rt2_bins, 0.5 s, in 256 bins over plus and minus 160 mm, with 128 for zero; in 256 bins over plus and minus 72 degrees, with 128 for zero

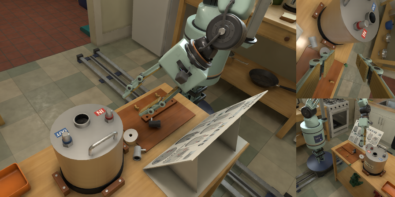R 738 212 218, 43 -44 -79, 25 -78 57, 67. Camera 1094 581 720, -54 -49 -69, -73 68 9

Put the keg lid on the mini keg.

0 125 127 109 107 153 179 158
